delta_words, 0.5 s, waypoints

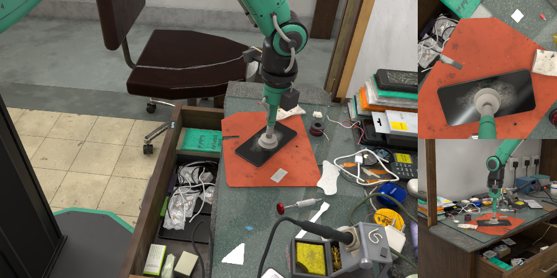R 138 594 635, -1 100 0, 78 1 62, 0. Camera 593, 1 67 74, 100 -1 0

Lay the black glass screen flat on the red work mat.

R left 1 down 3 tipaway 0 open 40
